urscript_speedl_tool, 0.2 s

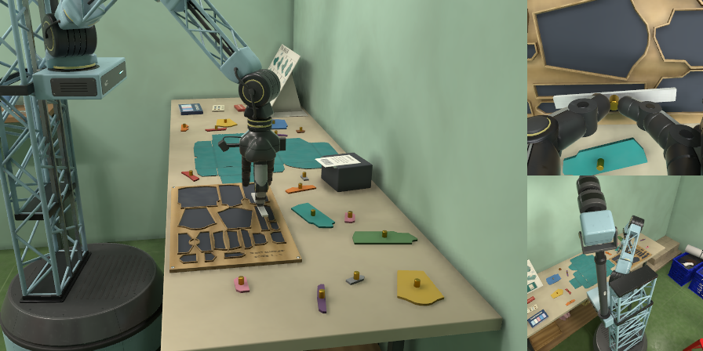R -11 530 1243, -1 100 0, -9 0 100, 7, tips 0 -17 175, 30 102 174, 0 12 178, -30 102 174. Base. Camera 582, 0 36 93, 100 0 0

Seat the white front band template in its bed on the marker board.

speedl(in_tool([-0.003, -0.103, 0.022, 0.00, -0.04, 0.16]), a=5)
rq_move(255)
set_thumb([0.000, 0.000, 0.000])
set_index([0.000, 0.000, 0.000])
set_middle([0.000, 0.000, 0.000])
set_ring([0.000, 0.000, 0.000])
set_base([0.000, 0.000, 0.00])
